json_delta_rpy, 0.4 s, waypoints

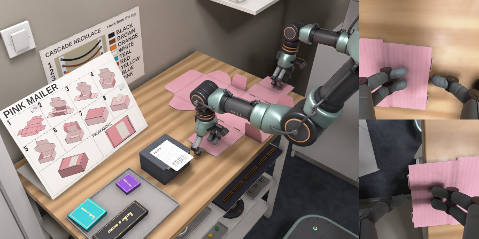R 492 -247 3, 1 10 -100, 1 100 10, 39, tips 0 -29 129, 12 28 130, -12 27 131. L 493 241 3, -1 -9 -100, 0 100 -9, 39, tips 0 29 130, 12 -27 131, -12 -27 131. Base. Camera -62 987 927, 51 -56 -65, -75 -66 -1

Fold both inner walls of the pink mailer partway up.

{"right": {"position": {"x": 0.0, "y": 4.3, "z": -3.0}, "rotation": {"roll": 0.1, "pitch": 0.0, "yaw": 0.0}, "grip": 0.32, "thumb": {"thumb_x": 0.0, "thumb_y": -0.2, "thumb_z": 0.1}, "index": {"index_x": 0.0, "index_y": 0.3, "index_z": -0.1}, "middle": {"middle_x": 0.0, "middle_y": 0.4, "middle_z": 0.2}}, "left": {"position": {"x": -0.2, "y": -2.8, "z": -2.9}, "rotation": {"roll": -0.3, "pitch": -0.4, "yaw": 0.0}, "thumb": {"thumb_x": 0.0, "thumb_y": 0.2, "thumb_z": 0.2}, "index": {"index_x": 0.0, "index_y": -0.3, "index_z": -0.1}, "middle": {"middle_x": 0.0, "middle_y": -0.3, "middle_z": -0.1}}, "base": {"forward": 0.3, "left": -0.6, "turn_left": 0.0}}
